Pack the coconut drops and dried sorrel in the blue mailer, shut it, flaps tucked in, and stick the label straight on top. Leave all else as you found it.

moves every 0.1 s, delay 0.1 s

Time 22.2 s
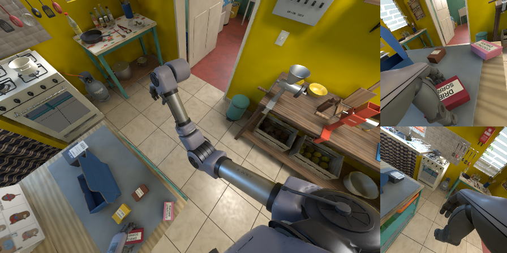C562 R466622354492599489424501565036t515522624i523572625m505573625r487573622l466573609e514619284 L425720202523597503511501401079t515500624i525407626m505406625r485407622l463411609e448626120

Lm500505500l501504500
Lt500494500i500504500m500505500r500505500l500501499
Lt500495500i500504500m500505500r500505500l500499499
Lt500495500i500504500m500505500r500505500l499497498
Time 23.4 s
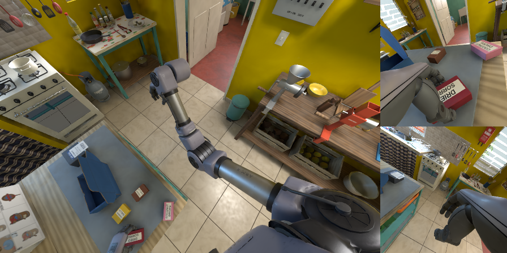C562 R466622354492599489424501565036t515522624i523572625m505573625r487573622l466573609e514619284 L425720202523597503511501401056t515493624i523421626m505422626r487424622l463412609e448626120

Lt500487499i500503499m500503499
Lt500486499i500505499m500503499
L500499500
L497492502t500487499i499507499m500505499
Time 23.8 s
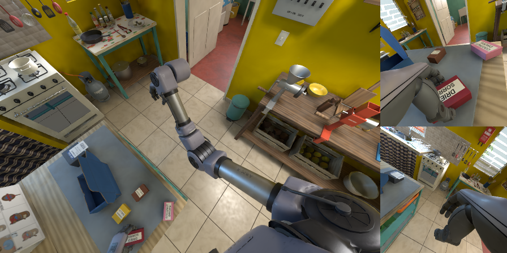C562 R466622354492599489424501565036t515522624i523572625m505573625r487573622l466573609e514619284 L425720202523597503511501401054t515490624i523421625m505422625r487424622l463412609e448626120

L492483505500500501500r500503499
L482476512500499501500
L473473519500498501500
L466475526500497501500
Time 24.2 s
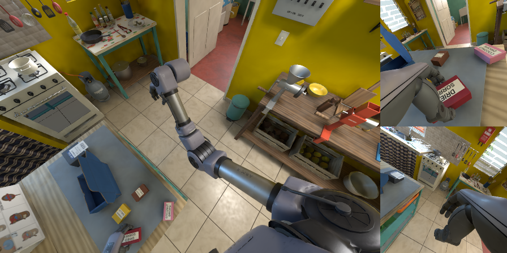C562 R466622354492599489424501565036t515522624i523572625m505573625r487573622l466573609e514619284 L421714204522597503512501401053t515490624i523422625m505423625r487424622l463412609e443622119

L463479529500495500500
L462482532500494500500
L462485532500494501500
L463487533500494501500
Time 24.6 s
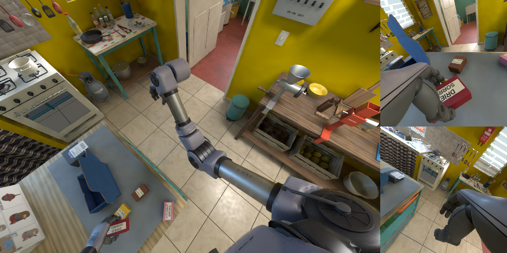C562 R466622354492599489424501565036t515522624i523572625m505573625r487573622l466573609e514619284 L406704217522598505518501402053t515490624i523422625m505423625r487424621l463412609e431622125

L463488535500494500500
L463488536500493500500
L464488537500493501500
L465489537500493501500
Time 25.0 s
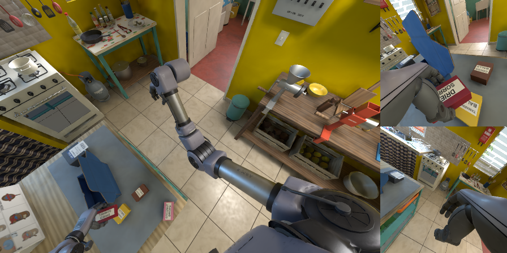C562 R466622354492599489424501565036t515522624i523572625m505573625r487573622l466573609e514619284 L390699232521598506527500404053t515490624i523422625m505423625r487424621l463412609e426630138

L466490538501493500500
L465491539501492500500
L467492539500491501500
L468494540500491501500
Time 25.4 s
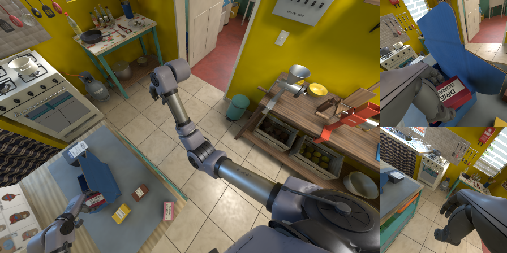C562 R466622354492599489424501565036t515522624i523572625m505573625r487573622l466573609e514619284 L375695248521597509538501407053t515490624i523422625m505423625r487424621l463412609e424638158

L469497542500491500500
L472504539500490500500
L477511534500490500500
L486516522500492500500
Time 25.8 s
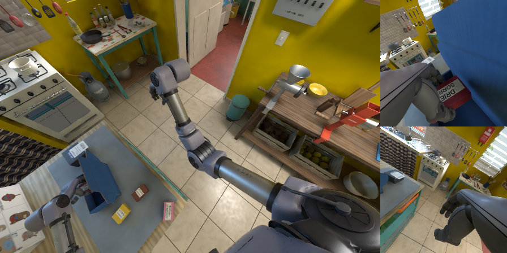C562 R466622354492599489424501565036t515522624i523572625m505573625r487573622l466573609e514619284 L361694266520597512550501413053t515490624i523422625m505423625r487424621l463412609e422641183

L492517512500494501500
L497512503
hold
hold
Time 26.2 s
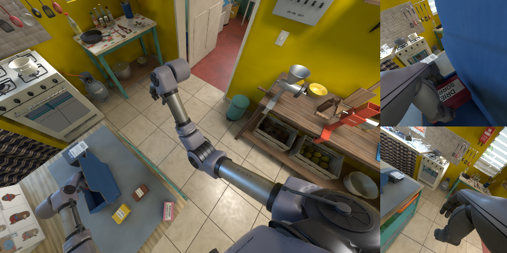C562 R466622354492599489424501565036t515522624i523572625m505573625r487573622l466573609e514619284 L357700273519597514557500418053t515490624i523422625m505423625r487424621l463412609e422640194

hold
L500509499
L500518500
L500527500
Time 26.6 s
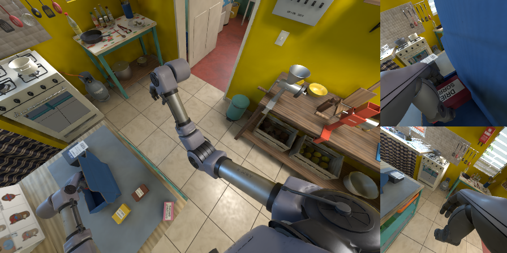C562 R466622354492599489424501565036t515522624i523572625m505573625r487573622l466573609e514619284 L357701272518597514557501418053t515490624i523422625m505423625r487424621l463412609e422640194

L500529500
L500529500
L500524500
L499519500500499500500
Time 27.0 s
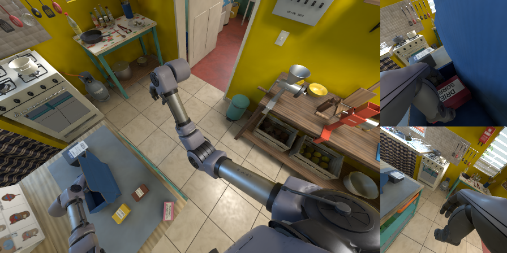C562 R466622354492599489424501565036t515522624i523572625m505573625r487573622l466573609e514619284 L357713272519597514557501418053t515490624i523422625m505423625r487424621l463412609e422638200

L500514500
L500507500t502487500i500506500r500502500
hold
hold
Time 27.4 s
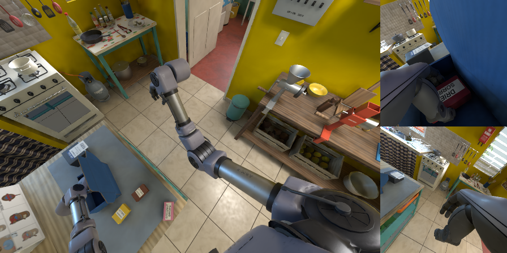C562 R466622354492599489424501565036t515522624i523572625m505573625r487573622l466573609e514619284 L357719272519597514558501418053t515490624i523422625m505423625r487424622l463412609e421636205

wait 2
Lt500494500i500503500m500502500r500501500
Lt499500500i500501500m500501500r500499500
Lt500501500i500499500m500499500
Lr500499500l500499500
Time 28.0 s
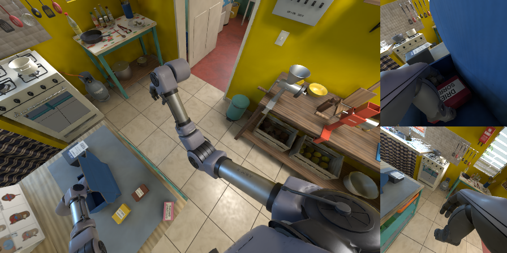C562 R466622354492599489424501565036t515522624i523572625m505573625r487573622l466573609e514619284 L357719272518597514558501418055t516491625i523421626m505422625r487424622l463412609e421636205

Lt501500500i500499500m500499500r500499500l500498499
Lt500501500i500498500m500499500r500498500
Lt500505500i501495500m500495500r500495500l499495498
Lt499508500i501490500m500489500r499488500
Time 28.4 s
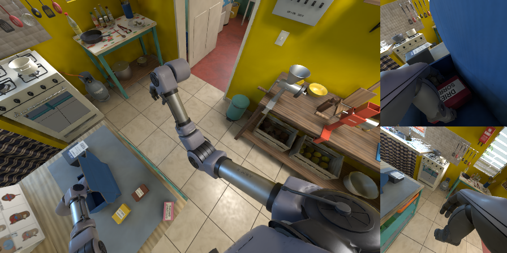C562 R466622354492599489424501565036t515522624i523572625m505573625r487573622l466573609e514619284 L357719272518597514558501418058t516493625i524419626m505421625r487423622l463413610e421636205

Lt499506500m500490500r499488500l499494498
Lt499501500l499494498
L500495500l499496498
L500486500t500498500m500499500l500499499
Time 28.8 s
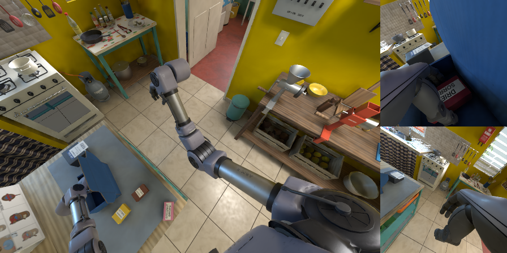C562 R466622354492599489424501565036t515522624i523572625m505573625r487573622l466573609e514619284 L357719272518597514558501418074t515499625i524410626m505410625r485410622l462407608e421636205

L500475500
L500464500l500499500
L500458499501503499500l500499500
L500458496504508497500
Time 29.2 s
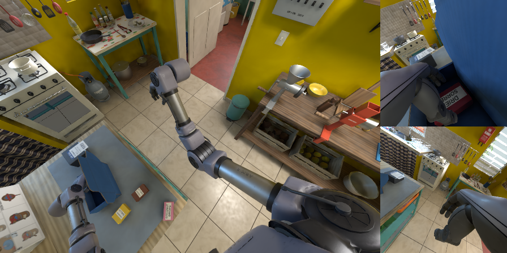C562 R466622354492599489424501565036t515522624i523572625m505573625r487573622l466573609e514619284 L357709273518597514558501419073t515498625i524409626m505410625r485409622l463409608e423639198

L501460493506513495500l500501501
L503464489507516495500
L506468485507517495500
L509471481508517496500
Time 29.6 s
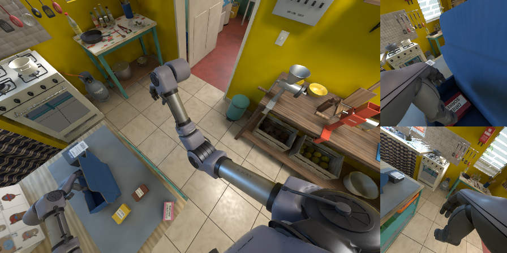C562 R466622354492599489424501565036t515522624i523572625m505573625r487573622l466573609e514619284 L358692270525595517544504410073t515498625i524409626m505410625r485409622l463409608e417637187

L511474477509517497500
L515476474509517497500l500501500
L519478473509517498500
L523481471509516499500
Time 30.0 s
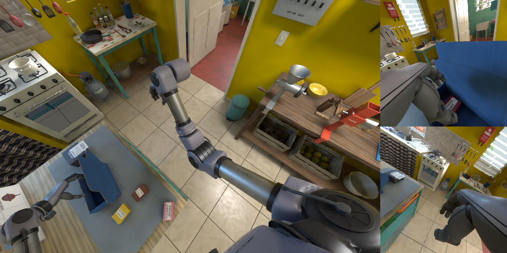C562 R466622354492599489424501565036t515522624i523572625m505573625r487573622l466573609e514619284 L364680260534592520520514403073t515498625i524409626m505410625r485409622l463410608e410631173

L527484470509516500500l500499500
L531487470509517500500
L534490472510516501500
L539492473510516502500
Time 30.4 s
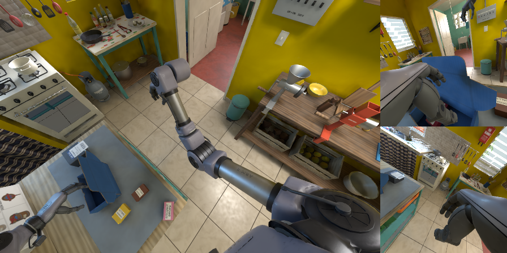C562 R466622354492599489424501565036t515522624i523572625m505573625r487573622l466573609e514619284 L375673248539589522497526403073t515498625i524409626m505410625r485409622l463409608e406622155

L542495474510516504500
L544498477510515505500
L547501479510515505500
L548503481510515505500
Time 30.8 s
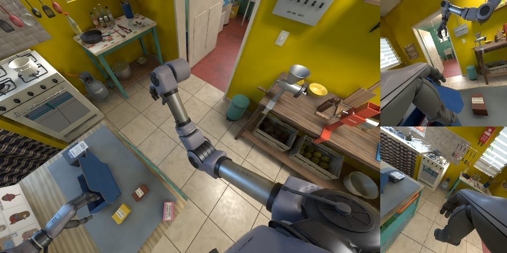C562 R466622354492599489424501565036t515522624i523572625m505573625r487573622l466573609e514619284 L393671237539588526473538412073t515498625i524409626m505410625r485409622l463409608e404608140

L550505484510515507500
L551508486509514508500
L551510490509514508500
L551512492509514509500
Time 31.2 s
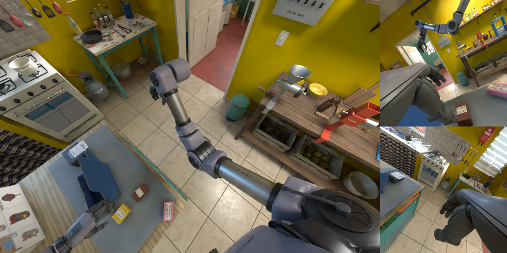C562 R466622354492599489424501565036t515522624i523572625m505573625r487573622l466573609e514619284 L415673230536588530450546426073t515498625i524409626m505410625r485409622l463409608e404601134

L552514494508514509500
L550516496507514510500
L548517499507513511500
L545518500507513511500
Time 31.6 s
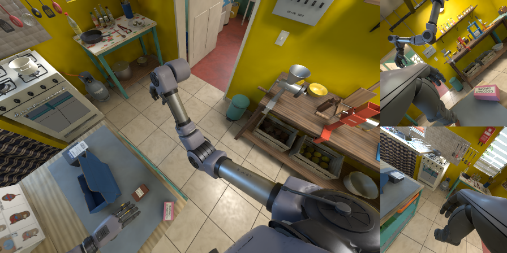C562 R466622354492599489424501565036t515522624i523572625m505573625r487573622l466573609e514619284 L436679228531589534430546444073t515498625i524409626m505410625r485409622l463409608e417613128

L542520501506513511500
L540522502505514512500
L535522503504513512500
L531524504504513513500
